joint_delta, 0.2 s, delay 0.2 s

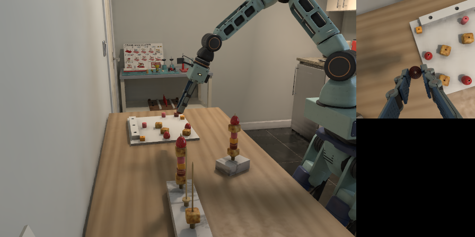R joints 51 36 40 104 -33 26 7, 602 -174 167, 43 -1 -90, -2 -100 1, 25. Torso joints 406. Base. Camera 793 1010 504, -14 -94 -31, -99 15 -1

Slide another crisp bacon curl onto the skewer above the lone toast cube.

R362436477514504530629499 B500500500
